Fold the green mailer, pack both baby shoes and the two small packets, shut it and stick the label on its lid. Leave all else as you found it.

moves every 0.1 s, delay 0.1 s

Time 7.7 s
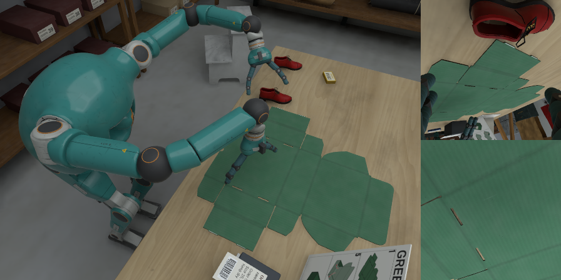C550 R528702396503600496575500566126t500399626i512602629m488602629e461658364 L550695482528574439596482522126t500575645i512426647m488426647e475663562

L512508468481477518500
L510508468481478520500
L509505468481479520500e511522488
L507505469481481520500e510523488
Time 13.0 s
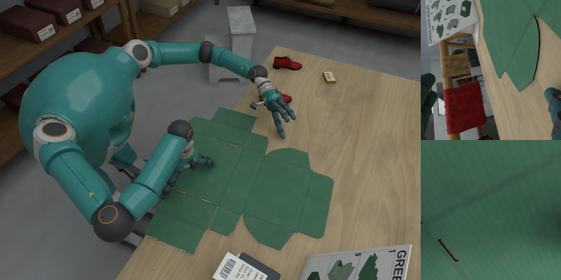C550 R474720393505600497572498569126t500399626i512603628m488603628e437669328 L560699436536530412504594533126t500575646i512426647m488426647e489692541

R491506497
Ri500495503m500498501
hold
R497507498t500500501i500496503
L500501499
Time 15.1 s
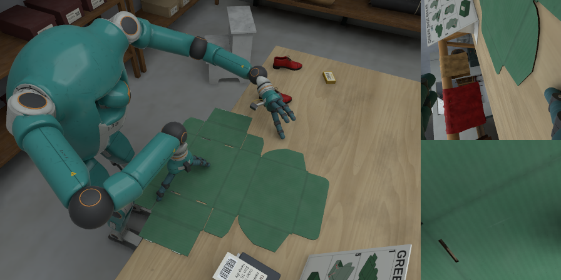C550 R473720392505600497572498570126t500398625i512603628m488603628e430652331 L560699436536530412504594534126t500575646i512426647m488426647e480681532

Re494488510 L500501500500500500500e489488486
Re494490511 Le490487485
R496508499i500495504e494492510 L500501500e491488486
Re495494509 L500500499e493490488
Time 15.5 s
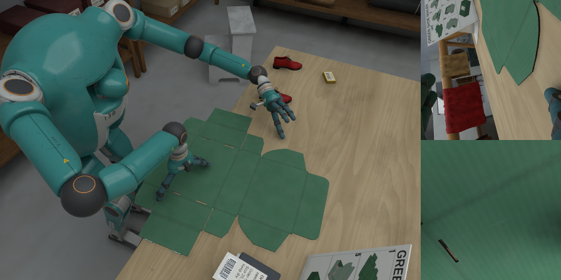C550 R473720392505600497572498570126t500398625i512603628m488603628e427645335 L560699436536530412504594533126t500575646i512426647m488426647e475676526

Re496496508 L500499500e494491490
R496507499 L500498500e496492492
Ri500494504 Le498494495
hold
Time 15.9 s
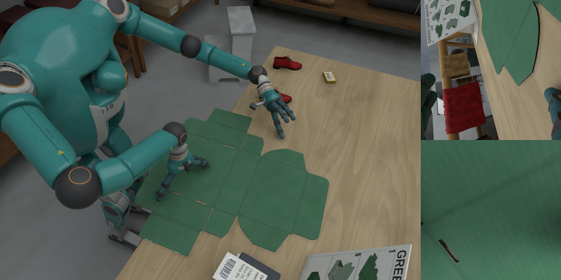C550 R473720392505600497572498570126t500398625i512603628m488603628e425642337 L560699436536530412504594534126t500575646i512426647m488426647e473672522

hold
R499508499497498499500i500494504 L502502499t500499500i500502500m500502500
R502508499496498496500t500501501 L503505498501500501500t500491499i500510500m500510500
R503509499496497495500 L503508498501499502500t500490499i500512500m500512500
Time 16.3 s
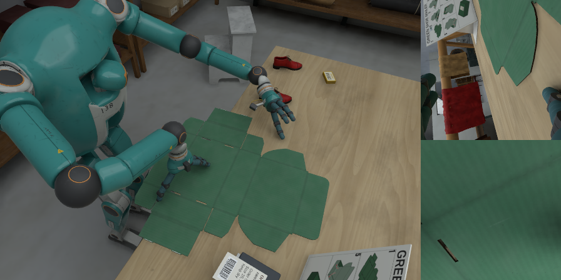C550 R473720392508600495571497570126t500397625i512602629m488602629e425643337 L560700436536531412503594534123t500569647i512430647m488430647e474672521

R505510499496497495500 L503509498501499502500t500491499i500511500m500511500
R505511498496497493500 L503508498501499502500t500493500i500511500m500511500
R505511498496497492500i500496503m500501500 L504508498501500502500t500495500i500511500m500511500
R504510498497497491500i500497502 L504509497500500502500t500497500i500511500m500511500
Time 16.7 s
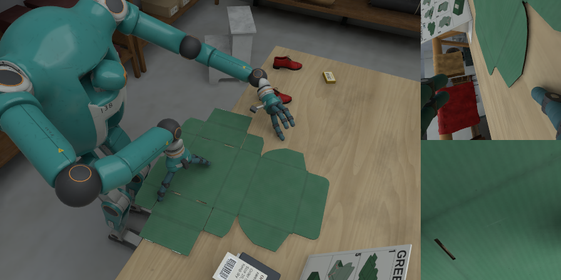C550 R474720392517598490570495571126t500396624i512600630m488603628e426643338 L561704436536533413500593536094t500555646i512445647m488445647e474672518

R504510498498497490500t500504503 L504510497500499502500t500497499i500511499m500511499
R504510498i500498502 L503508498t500497499i500511500m500511500
Rm500499500 Lt500498499i500512500m500512500
R505510498501497497500t500505503i500498501 Lt500497500i500512500m500512500
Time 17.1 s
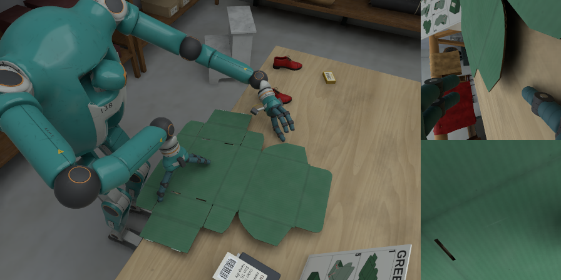C550 R474720392524596487570492571126t500396624i512601629m488603629e425644337 L562706436536534413498593536071t500545645i512458647m488458647e474672517

R505510498i500498502 Lt500495500i500512500m500512500
Lt500493500i500512500m500512500
Rt500505504 Lt500489500i500512500m500512500
Ri500498502 Lt500488500i500505500m500505500
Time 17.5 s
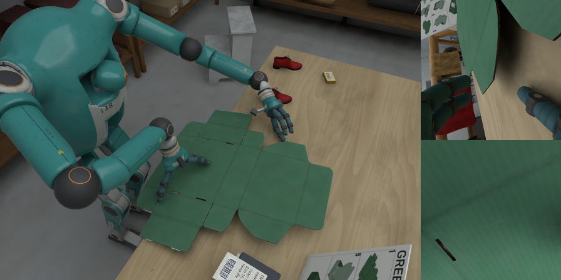C550 R474720392525596487570492571126t500397625i512603628m488602629e425644337 L562707435536534413498593536049t500538645i512472647m488472647e474673517

Rt500505503 L503500499t500488500i500505500m500505500
R505510498t500506504 L504500499t500499500i500502500m500502500
L504501499t500493498i500510498m500510498
Rt500506504i500496503 L503501499t500496500i500501500m500501500
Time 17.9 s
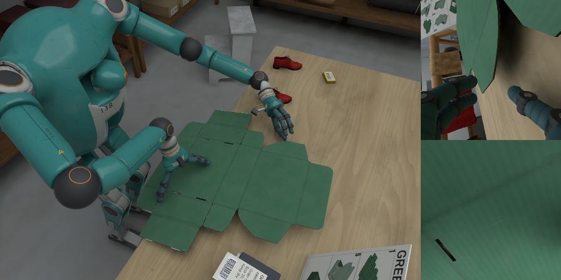C550 R474720392525596487570492571126t500397625i512603628m488602629e425644337 L562706435536534413498593536035t500529645i512478646m488478646e475672516

Lt500491498i500505498m500505498
Lt500483495i500510497m500510497
L501503497501500501500t500499500i500500501m500500501
Rt500507504 L497507489501500502500t500504502i500494502m500494502
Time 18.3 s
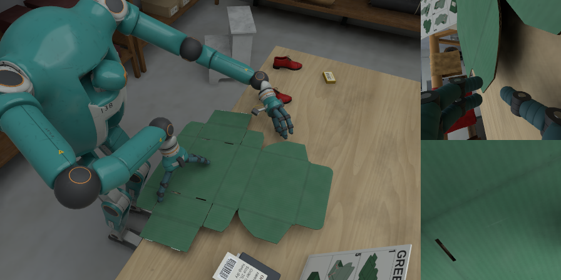C550 R474720392525596487570492571126t500397625i512603628m488602629e425644337 L562707435536534413498593536014t500516642i512485644m488485644e475672516

Ri500496503 L493511481502500503500i500492502m500492502
Rm500501499 L491508477
L491503476
Rt500507504 L491502477
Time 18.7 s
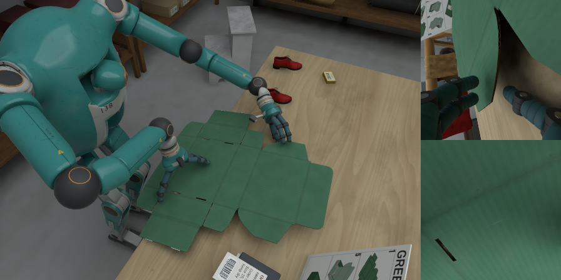C550 R474720392525596487570492571126t500398625i512603628m488602629e425644337 L559709426535537414495593537029t500523645i512477647m488477647e475673512

L492501479
L496501487t500501500
hold
Rt500507504
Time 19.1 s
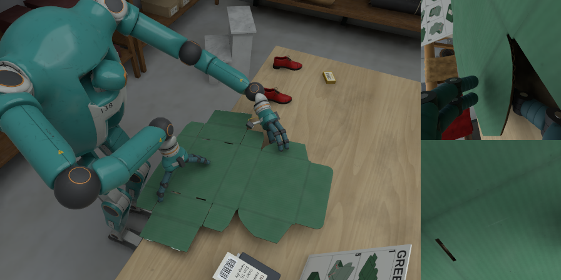C550 R474720392525596487570492571126t500398625i512603628m488602629e425644337 L556709420535537414495593538030t500524645i512477647m488477647e475673510

Rt500507505
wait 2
L501503499
L501504499
hold
Rm500502499
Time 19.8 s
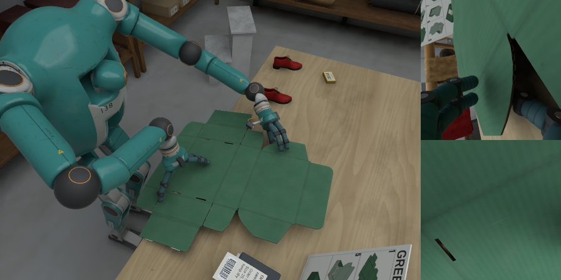C550 R474720392525596487570492571126t500398625i512603628m488602629e425644337 L556709420535537414495593538030t500524645i512477647m488477647e475673510

hold
Ri500496504m500501500 Li500501500m500501500
Rm500498501 Lt500496500i500505500m500505500
Ri500495504
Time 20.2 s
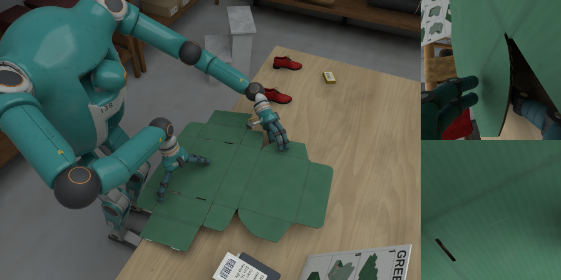C550 R474720392525596487570492571126t500398625i512604628m488604627e425644337 L556709420535537414495592538028t500523645i512478647m488478647e475673510

Lt500496500i500505500m500505500
Rt500508506 Lt500496500i500505500m500505500
Ri500494504m500499500 Lt500496500i500505500m500505500
Lt500496500i500505500m500505500
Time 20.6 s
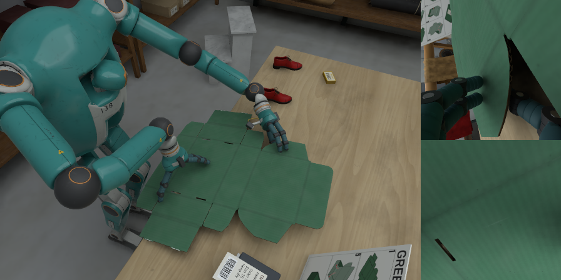C550 R474720392525596487570492571126t500397625i512602628m488601629e425644337 L556710420535537414495592538016t500518645i512484647m488484647e475673510

Ri500495504 Lt500496500i500505500m500505500
Rt500509506m500502498 Lt500496500i500505500m500505500
Ri500496503m500503498 Lt500496500i500505500m500505500
Rm500503497 Lt500496500i500505500m500505500
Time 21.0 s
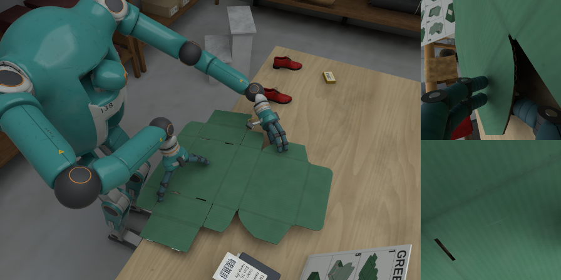C550 R474720392525596487570492571126t500397625i512602629m488601630e425644337 L556710420535537414495593537006t500513645i512490647m488490647e475673510

Rm500503497 Lt500496500i500505500m500505500
Lt500498499i500502499m500502499
Rt500509506 Lt500494497i500505497m500505497
Ri500496503m500504497 Lt500489495i500508496m500508496
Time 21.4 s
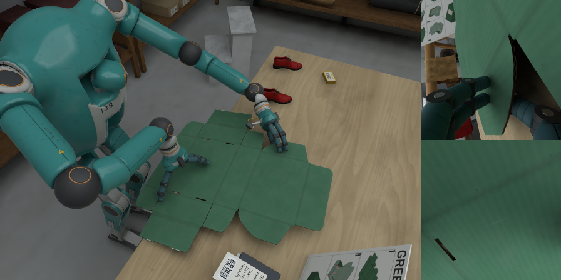C550 R474720392525596487570492571126t500397625i512602629m488601630e425644337 L556710420535537414495593537003t500512645i512492647m488492647e475673510

Lt500488495i500509496m500509496
Rt500510507m500504497 Li500509496m500509496
Rm500499500 Lt500489495
Li500509496
Rm500498501
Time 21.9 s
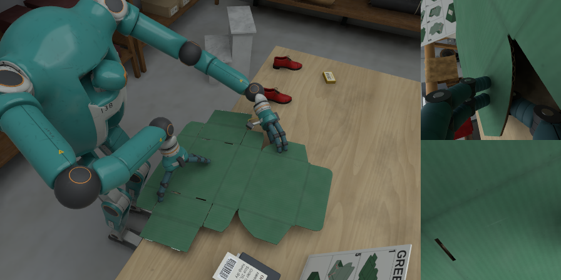C550 R474720392525596487570492571126t500397625i512602629m488602628e425644337 L556709420535536414495593537000t500510645i512493646m488493646e475673510

hold
R505511498501499500500 L500499501499501496500
R506512498500500502500m500502498 L498494502497504489500
R506513498498502503500i500496503m500503498 L496492503495506485500
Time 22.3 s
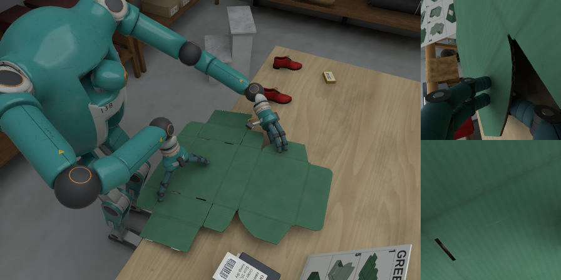C550 R474720392523596487570493571126t500398625i512602628m488601630e426643338 L556708420536534413500593536000t500510645i512493646m488493646e473675511

R505514498497503504500 L495492503495506484500
R505514498495503504500t500510507 L495492503495507483500
R504514498493503504500m500499500 L495491502495507483500i500506498
R504514498491503503500m500499501 L494490502496508483500
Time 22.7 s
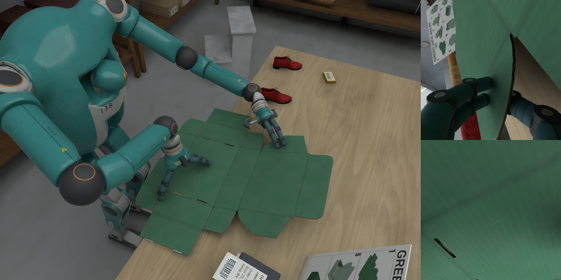C550 R475720392521596484571497571126t500398626i512603628m488604628e428644340 L554704421534519408527592529000t500511645i512495645m488493646e469680510

R503514498490503501500i500495504 L492487503498509484500
R502514498490503499500 L491486504500510484500
R502514498490503499500t500508506 L491486504500510484500
R502514498489503499500 L491487504501509484500t500487494i500505498
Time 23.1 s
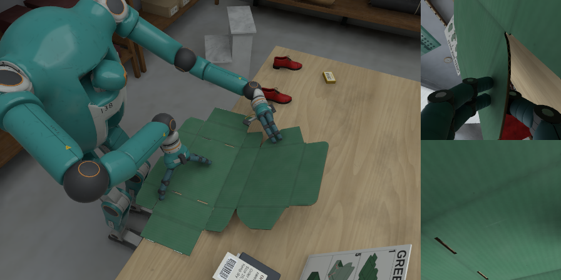C550 R475719392526594477570498571126t500400626i512603628m488603628e429644342 L550698423526511404552582523000t500511645i512495646m488494645e469680511

R502514499489503499500t500507505 L490488504502509484500
R501514499490503499500i500494505 L489489505502508483500m500506498
R501514499490503499500e513507518 L488489505502508483500
R501514499490503499500t500506505 L487489505503508483500
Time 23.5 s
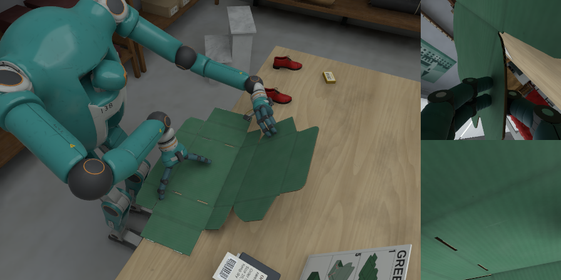C550 R475719392534589470570497571126t500400626i512603628m488603628e431644344 L545692425517508402573566518000t500511645i512495646m488495645e469680515

R501514499490503499500 L487490506503508483500
R501514499490503499500i500493505 L487490506503507483500
R501514499490503499500t500505505 L487491506502507483500t500487493i500506497m500504499e496503510
R501514499490503499500 L486492506502506483500e495504510
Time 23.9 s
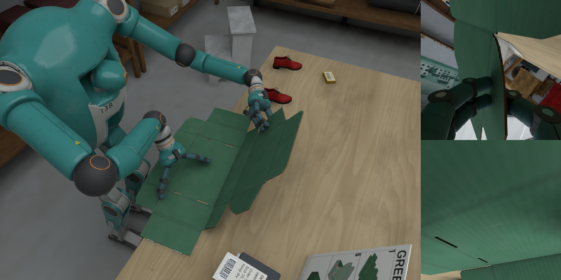C550 R475719393541583463570497571126t500399626i512603628m488603628e433646347 L539688427509511401588545513000t500511645i512495646m488495645e467681520

R501514499489504499500i500493505 L485493506502505483500
R500514498489504499500t500505504 L484493507501506482500
R500514498490503499500 L485494507501506483500
R500515498490503500500 L485496507502504483500
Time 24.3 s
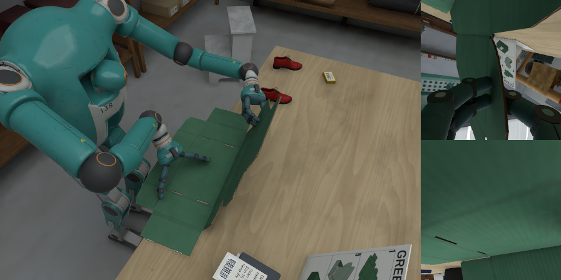C550 R475718393548576457570496571126t500399627i512602628m488603628e434647350 L532684430504512401598520506000t500511645i512494646m488495645e464682525

R500515498489503500500t500505503 L484497508502503483500
R500515498489503499500 L483497508502503482500
R500515498490503499500i500494505 L484498508502503482500
R500514498491504501500 L484500508502503483500
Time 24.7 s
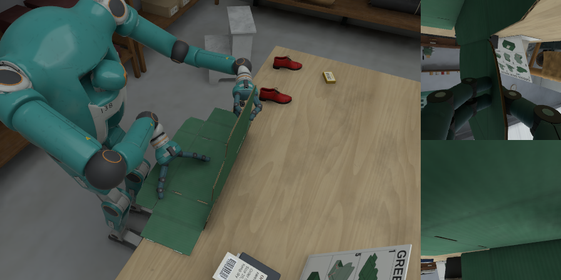C550 R475718393555568451570495571126t500399626i512602628m488603628e436649354 L524683433502515401600493501000t500510645i512494646m488495645e460684532

L483503508501503483500
Rt500504503 L483504508500503483500
Rt500503503 L482504508500503483500i500508496m500504499
Ri500492506 L482505509499504483500
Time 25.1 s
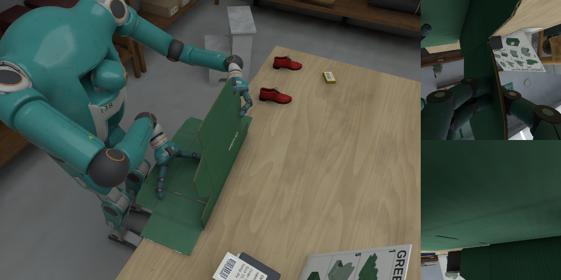C550 R475718393556565449570496571126t500399626i512603628m488603628e436650355 L516684437502517401595468497000t500510644i512493646m488495645e454687538

L483508508498506484500
Rt500502502 L484510508497507485500
R501515498 L484511508497508485500
Ri500492506 L484512508497508485500
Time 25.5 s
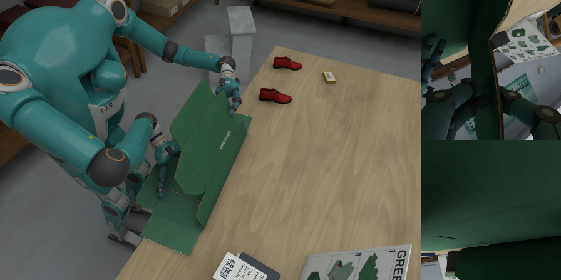C550 R475718393556566449570495571126t500399626i512603628m488603628e436650355 L507687440497514401583445489000t500510644i512493646m488494646e447691539

Rt500502502 L484513507497507484500
L489510505498505488500
L496505502
Rt500502501
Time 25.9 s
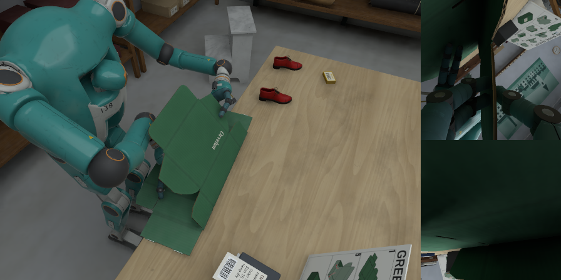C550 R475718393556565450570495571126t500399626i512602628m488603628e436650354 L501691443491513401569430484000t500509644i512493646m488494646e444693540

hold
L505497497501498505500
L512492494502495511500e507497497
L517489492503494515500e510495496
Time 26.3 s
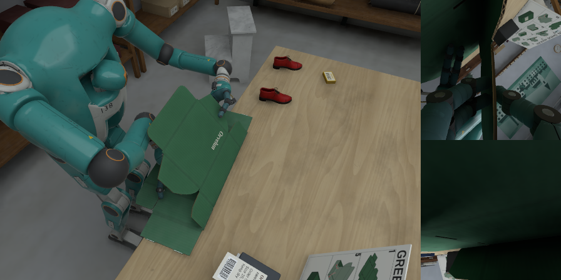C550 R475718393556565449570495571126t500398626i512602628m488603628e436650355 L502691442492513401573433485000t500509644i512493646m488494646e445692539

L519488491503493517500
Rt500502501 L520489491503492517500t500489495i500509495
L520491491504491516500
Rt500501501 L521492490504492516500
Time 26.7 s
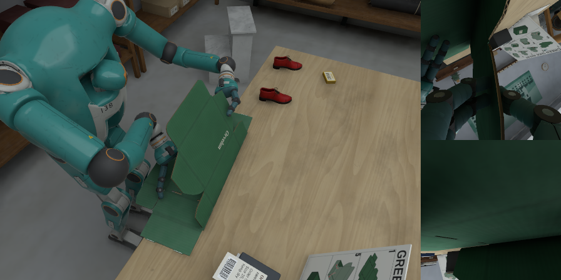C550 R475718393556565449570495571126t500398626i512602628m488603628e436650355 L510686439499516401588452492000t500510644i512493646m488494646e451689538

L521493490503493517500
L521496490501495517500
L521498491499497518500
L521499491498498518500
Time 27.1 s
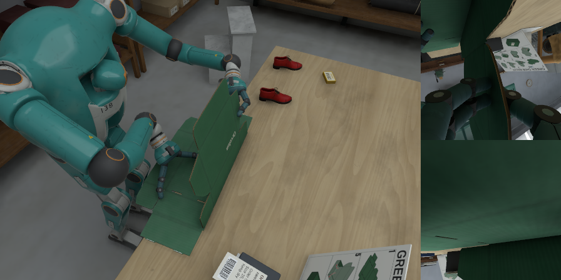C550 R475718393556565449570495571126t500398626i512602628m488603628e436650355 L518683436503518402597475498000t500510644i512493645m488494646e457685535

L520500491498498518500
L515500493498498513500
L508500496499499506500i500508498
hold
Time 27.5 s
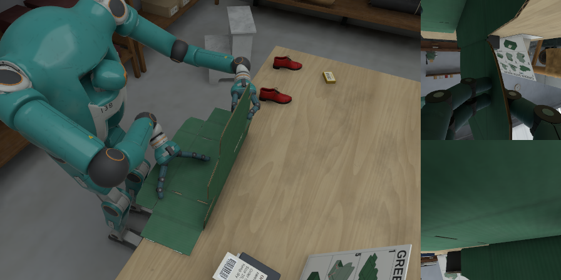C550 R475718393556565449570495571126t500398625i512602628m488603628e436650355 L525683433501515401600497501000t500510644i512494645m488494646e461683530

hold
R500515497496503506500 L504500501500500501500i500507497
R501515497499503509500t500501501 L513501511501499505500t500494498i500503499m500503499
R501515497503503513500 L521502523502498510500t500501500i500500499m500500499
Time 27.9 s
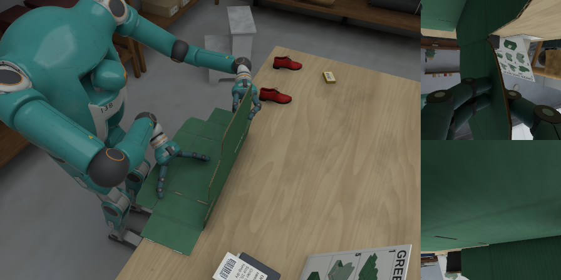C550 R475718393555567450570495571126t500398625i512602629m488603628e436649354 L525683433501515401600499500000t500510645i512493646m488493647e462682530

R501515496505502515500 L515501536501498510500t500502500i500500499m500499499
R501515496505502516500 L501500542502499508500t500503499i500498499m500498499
R501515496505502516500e500497497 L482499538504499503500t500503499i500496500m500496500
R501515496505501515500e501497499 L469500528507499498500t500509500i500489501m500489501e476500541
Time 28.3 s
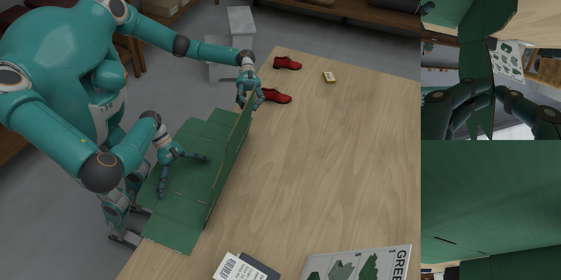C550 R475719393544581461570496571126t500398625i512602629m488603628e433646347 L527682448501517402599511503004t500513645i512492645m488492646e459680542

R501515497505501515500 L467505513512499494500t500517501i500481501m500481501e480495535
R501515496505500516500 L470507499516499492500t500523501i500475501m500475500
R501515496505500516500 L473509491517499492500t500524501i500474501m500475500
R501515496505500515500 L473510490517499492500t500516500i500482500m500482500
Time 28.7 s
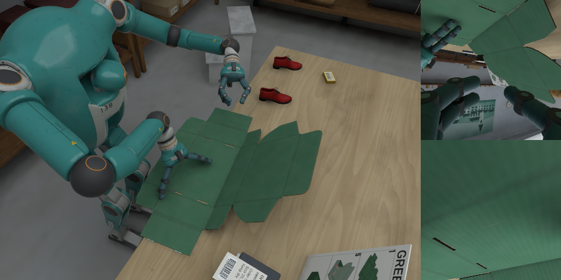C550 R476719393531591474570497571126t500398625i512602628m488603628e430643343 L513684452506536407600501507044t500532646i512471647m488471647e453675555

R501515497505500515500 L473510491517500493500
R501515496505499515500t500502502 L473510491518501493500
R501515496506499515500 L473511490518501493500
R502515497506499515500 L473510490518501493500
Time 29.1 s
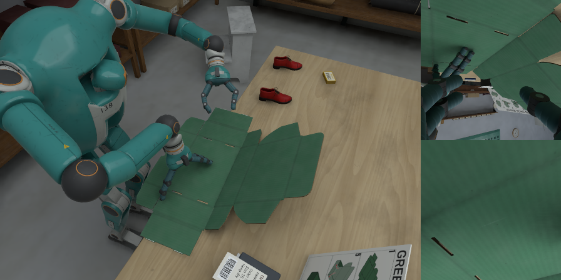C550 R476720393516598488570497572126t500397625i512602628m488603628e427642340 L500689448511559420599489505070t500544646i512458647m488457647e457666558

R501515497505499515500 L473510490518502494500
R501516496505499514500 L474510490518502494500
R501516496504499513500i500493505m500499500 L474511490518502495500
R501516497502499511500 L473511490518502495500
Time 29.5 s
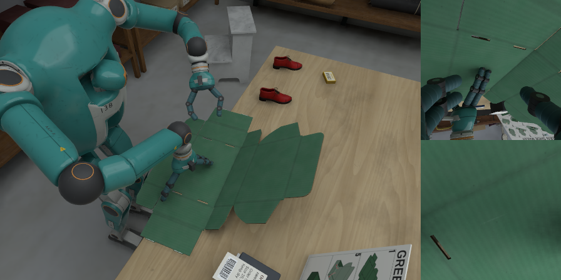C550 R476720393501600501569498572126t500397625i512602629m488604627e427643339 L488693444516577438598479499070t500544645i512457647m488457647e465665549

R501516497500499508500 L473511490519503495500
Rt500503503i500495504m500498501 L473511490519503496500
Rt500504503 L473511490519503496500
L473511490519503496500
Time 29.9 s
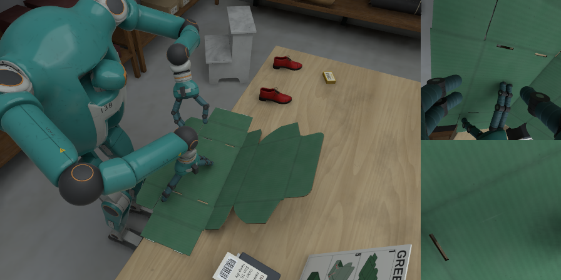C550 R476720393497600506569498573126t500396625i512601630m488603628e427644339 L476698440520590461596474489070t500544645i512457647m488457647e474666531

Rm500498501 L473511490519504497500
Ri500496503 L474513490519504498500e513490445
Rt500505503 L478519492516503498500e513482454
Ri500497503 L485526494511502496500e508483466
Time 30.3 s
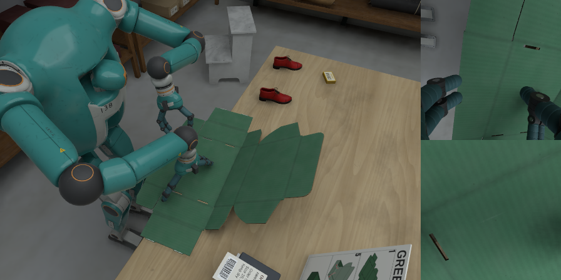C550 R476720393497600506569498573126t500397625i512601629m488603628e427644339 L464703436522596486594475477070t500544645i512457647m488457647e481663509

L491532497504501492500e504489478
Rt500504503i500497503m500498502 L497532499498500486500e502492485
Rt500504503m500497502 L503526498494500483500e502491484
L508516496494500483500e503487481
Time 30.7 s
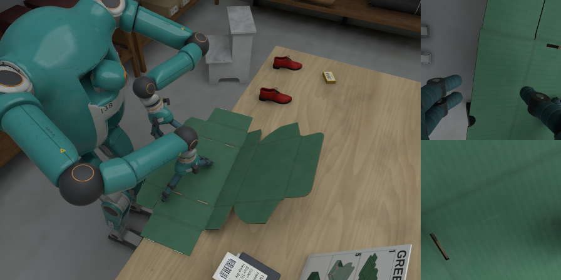C550 R476720393497600505568499573126t500398625i512603628m488604627e427644339 L461716435538592490589461475070t500544645i512457647m488457647e483658500

L512505495495500487500e505483483
Rm500496503 L515493495497501492500e507475487
Rm500495503 L515480498500502499500e511465498
L515471501502503506500e512462511
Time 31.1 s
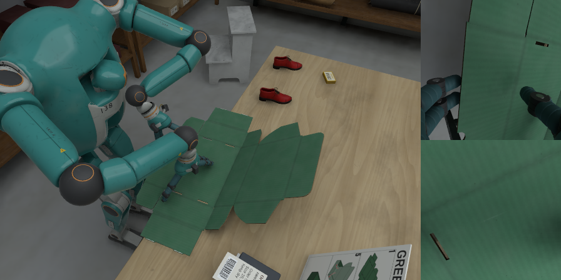C550 R476720393497600505568499573126t500398625i512603628m488604627e427644339 L466715433553583485580445477070t500544645i512457647m488457647e486647495

L520471501505504511500
R499517497m500495503 L525475499506504515500m500503500e509472528
L529479494507504517500e506479525
Rt500504504m500495504 L531486491507504518500i500503500m500505499e503483516
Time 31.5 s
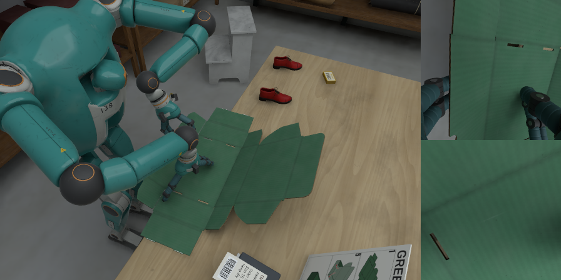C550 R476720393497600505569498573126t500398625i512602629m488603628e427644339 L474704434537592488587461470073t500544645i512454647m488453647e489635505

L532492488507503518500i500505500m500506499
Rm500494504 L530499487507502517500m500507499
Rt500505504 L519508491505502512500i500506500m500508500
L508514496502501506500i500507500m500508500
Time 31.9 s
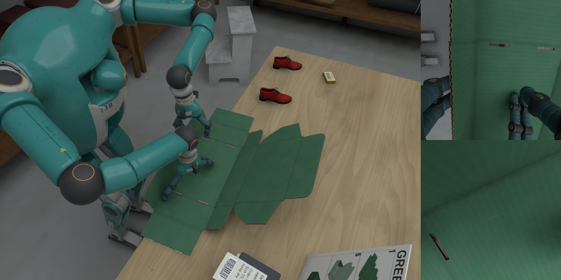C550 R477720393497600505569498572126t500397625i512603629m488603628e427644340 L484702430513599496592487464073t500544645i512454646m488454646e489633504

Ri500496503 L501518499501500504500m500508500
L500517500501500503500i500506500
Rm500493504 L502511500m500507500
Rm500493505 L503505499
